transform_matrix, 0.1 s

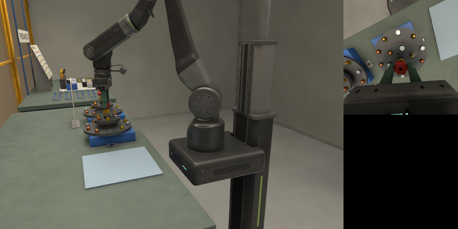R 394 -288 155, 0 0 -100, 31 95 0, 36. Base. Camera 503 847 417, -33 -90 -27, -94 34 -2
matrix: -0.950 0.312 0.000 0.394 0.312 0.950 0.001 -0.288 0.000 0.001 -1.000 0.155; gripper: 0.036
base: 0.000 0.000 0.000

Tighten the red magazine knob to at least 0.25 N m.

matrix: -0.692 0.722 0.000 0.395 0.722 0.692 0.002 -0.287 0.001 0.001 -1.000 0.157; gripper: 0.023
